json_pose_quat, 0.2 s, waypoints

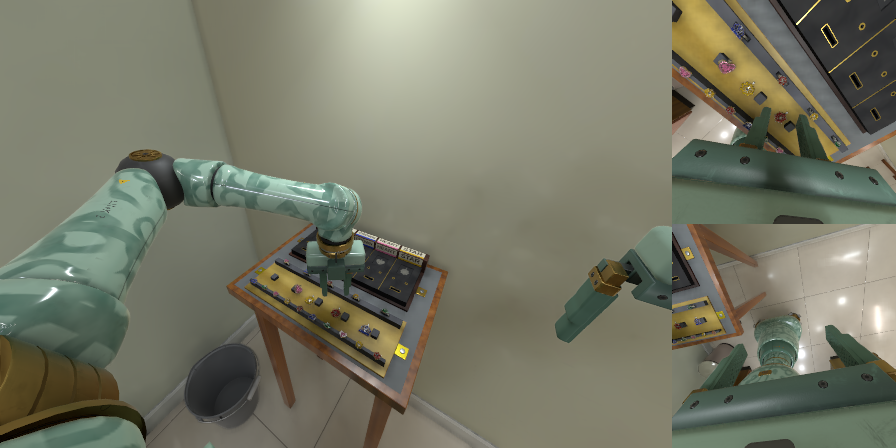R 417 -145 214, 0 0 -100, 0 -100 0, 110. L 455 228 38, 1 0 -100, 57 -82 0, 37. Base. Head 32 34. Camera 172 48 435, 70 45 -55, 54 -84 0
{"right": {"position": [0.417, -0.145, 0.214], "rotation": [0.000, 1.000, 0.000, -0.001], "gripper": 0.110}, "left": {"position": [0.455, 0.228, 0.038], "rotation": [0.000, 0.954, 0.301, 0.003], "gripper": 0.037}, "base": [0.000, 0.000, 0.000], "head": [0.565, 0.585]}

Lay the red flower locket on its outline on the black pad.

{"right": {"position": [0.418, -0.145, 0.214], "rotation": [0.000, 1.000, 0.000, 0.000]}, "left": {"position": [0.444, 0.221, 0.031], "rotation": [0.001, 0.939, 0.344, -0.002]}}
